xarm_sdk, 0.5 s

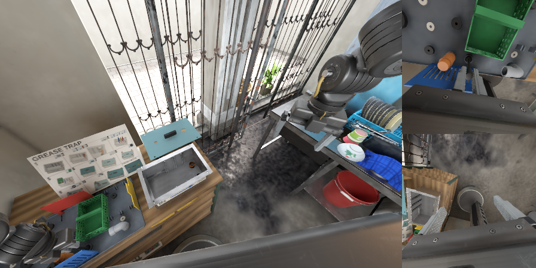R 359 -351 461, 0 0 -100, -58 -81 0, 110. L 236 473 111, 0 0 -100, 34 -94 0, 14. Base. Camera 128 -12 798, 66 -10 -74, -15 -99 0
right.set_servo_cartesian([359.0, -350.9, 461.0, 179.9, 0.2, -35.7])
right.set_gripper_position(850)
left.set_servo_cartesian([236.1, 472.7, 110.9, 179.8, 0.0, 20.0])
left.set_gripper_position(111)
base.move(0.0, 0.0, 0.0)

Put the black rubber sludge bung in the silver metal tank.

right.set_servo_cartesian([358.5, -351.1, 461.2, 179.9, 0.2, -35.7])
left.set_servo_cartesian([254.5, 451.7, 207.9, 179.7, 0.2, 16.8])
left.set_gripper_position(80)
